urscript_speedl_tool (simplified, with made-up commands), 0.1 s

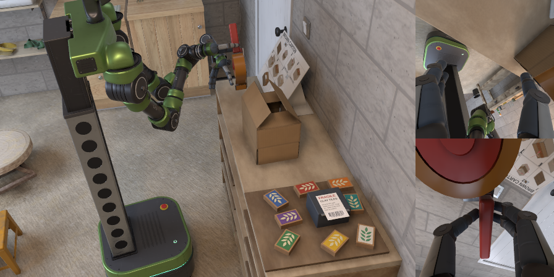R 63 843 1763, 99 0 14, -12 54 84, 16, tips 0 -16 144, 12 19 147, -12 16 146. L -15 1074 1817, 4 82 -57, 68 -44 -59, 126, tips 0 75 146, 12 -74 147, -12 -74 146. Base. Camera 1193, -5 61 79, 100 8 0

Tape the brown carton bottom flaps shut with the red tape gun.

right: speedl(in_tool([-0.142, -0.219, 0.133, -0.08, -0.06, 0.18]), a=5)
right: rq_move(252)
right: set_thumb([0.000, -0.010, 0.009])
right: set_index([0.000, 0.000, 0.000])
right: set_middle([0.000, 0.000, 0.000])
left: speedl(in_tool([-0.012, 0.253, -0.078, 0.36, 0.26, 0.00]), a=5)
left: rq_move(0)
left: set_thumb([0.000, 0.000, 0.000])
left: set_index([0.000, 0.000, 0.000])
left: set_middle([0.000, 0.000, 0.000])
set_base([0.000, 0.000, 0.00])
